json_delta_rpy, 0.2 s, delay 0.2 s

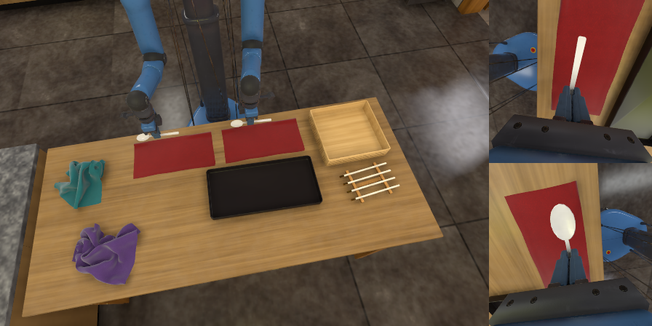R 424 -259 110, 0 0 -100, -100 0 0, 7. L 425 145 110, 0 0 -100, 100 -1 0, 7. Base. Camera 1115 32 1121, -44 5 -90, 16 99 -2

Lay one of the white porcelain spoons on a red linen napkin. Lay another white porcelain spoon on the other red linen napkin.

{"right": {"grip": 0.05}, "left": {"grip": 0.04}, "base": {"forward": -0.3, "left": -1.3, "turn_left": 0.0}}
